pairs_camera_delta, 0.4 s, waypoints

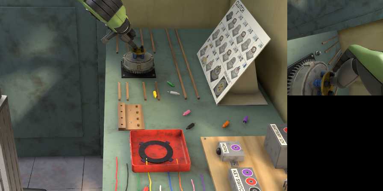R -40 -205 1672, 54 57 62, -34 -53 78, 5, tips 15 33 124, 15 62 125, 7 43 74, -10 41 66. Base. Camera 814, 3 -85 -53

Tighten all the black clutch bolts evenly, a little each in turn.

position x=+0 y=+0 z=+0 rotation rx=+0.2 ry=+0.4 rz=+0.6 grip=-5 thumb thumb_x=+1 thumb_y=+10 thumb_z=-2 index index_x=+2 index_y=-10 index_z=-3 middle middle_x=+0 middle_y=+0 middle_z=-1 ring ring_x=+0 ring_y=+0 ring_z=-1 | base forward=+0 left=+0 turn_left=+0.0
